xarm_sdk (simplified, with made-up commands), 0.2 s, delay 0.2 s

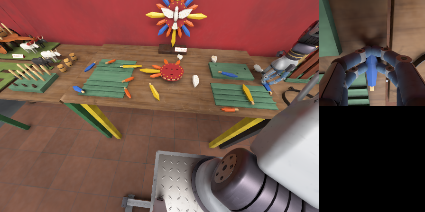R 853 -393 859, 0 0 -100, -4 -100 0, 0, tips 18 -6 146, 18 5 146, -18 15 145, -18 -16 145. Base. Camera 306 197 1299, 56 6 -83, 10 -100 0
arm.set_servo_cartesian([853.0, -392.9, 859.3, -179.7, -0.2, -2.6])
arm.set_gripper_position(0)
arm.move_thumb(18.3, -5.7, 145.9)
arm.move_index(18.4, 5.5, 145.6)
arm.move_middle(-18.4, 15.2, 145.2)
arm.move_ring(-18.4, -16.2, 145.5)
base.move(0.0, 0.0, 0.0)

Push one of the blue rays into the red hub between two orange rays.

arm.set_servo_cartesian([874.4, -393.6, 858.3, -179.7, -0.3, -2.6])
arm.set_gripper_position(2)
arm.move_thumb(18.3, 2.2, 142.0)
arm.move_index(18.4, -5.3, 139.6)
arm.move_middle(-18.4, 5.2, 141.2)
arm.move_ring(-18.4, -5.2, 141.4)
